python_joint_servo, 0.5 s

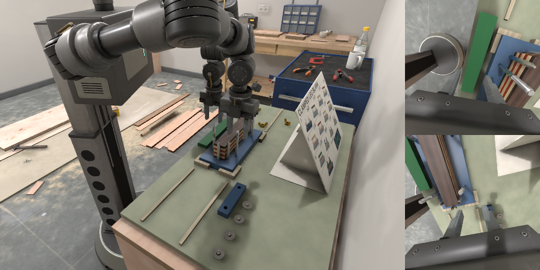R joints 110 22 -118 105 -66 13 -75, 516 -179 185, 0 0 -100, 91 -41 0, 43. L joints 100 4 -114 112 -65 1 84, 416 47 109, -1 0 -100, 92 -39 -1, 53. Torso joints 778. Base. Camera 498 -843 600, -12 83 -54, 99 13 -2
right.servo_j([1.919, 0.387, -2.054, 1.829, -1.156, 0.223, -1.304])
right.gripper.move(0.043)
left.servo_j([1.738, 0.068, -1.990, 1.962, -1.133, 0.011, 1.461])
left.gripper.move(0.053)
torso.move(0.778)
base.move(0.000, 0.000, 0.000)

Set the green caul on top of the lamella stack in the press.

right.servo_j([1.845, 0.649, -2.184, 1.821, -1.093, 0.106, -1.586])
left.servo_j([1.671, 0.037, -2.028, 1.901, -1.105, -0.046, 1.400])
